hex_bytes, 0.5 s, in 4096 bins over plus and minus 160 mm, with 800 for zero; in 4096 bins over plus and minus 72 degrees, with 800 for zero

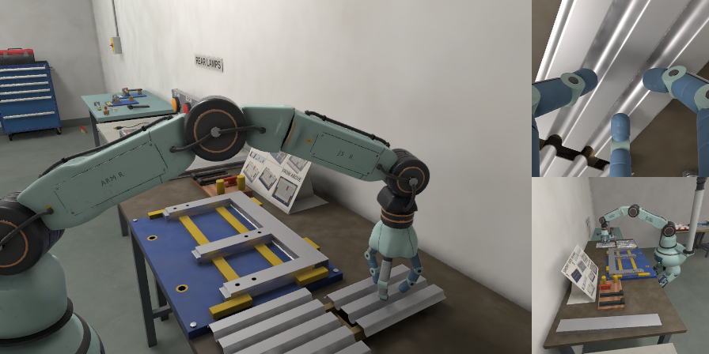R 245 512 677, -1 100 0, 49 0 -87, 43, tips 0 -29 146, 25 15 147, -26 15 147. Base. Camera 1347, -1 37 93, 100 1 0

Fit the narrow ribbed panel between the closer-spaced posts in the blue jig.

7FE7FC8CC800800800BBE8008488088008008008517CB7FE800800800
